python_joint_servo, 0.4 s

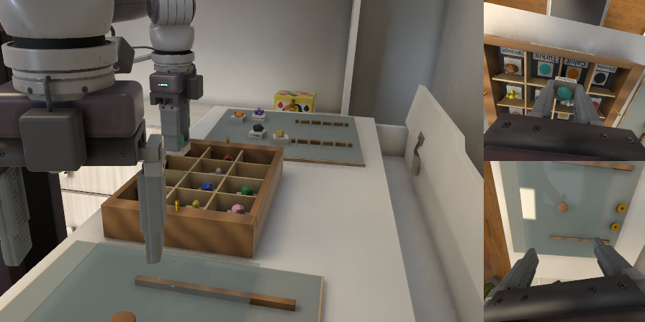R joints 46 45 18 95 0 21 28, 340 -480 172, 0 0 -100, 96 27 0, 94. L joints -51 25 65 80 -3 10 53, 254 -48 106, 0 1 -100, 1 100 1, 35. Torso joints 819. Base. Camera 519 -747 361, -19 91 -37, 98 22 2
right.servo_j([0.803, 0.783, 0.322, 1.656, 0.005, 0.375, 0.490])
right.gripper.move(0.094)
left.servo_j([-0.890, 0.435, 1.141, 1.395, -0.053, 0.174, 0.932])
left.gripper.move(0.035)
torso.move(0.819)
base.move(0.000, 0.000, 0.000)

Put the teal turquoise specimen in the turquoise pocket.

right.servo_j([0.802, 0.788, 0.324, 1.655, 0.005, 0.370, 0.490])
left.servo_j([-0.973, 0.592, 1.053, 1.276, 0.011, 0.217, 0.961])
left.gripper.move(0.000)
torso.move(0.821)
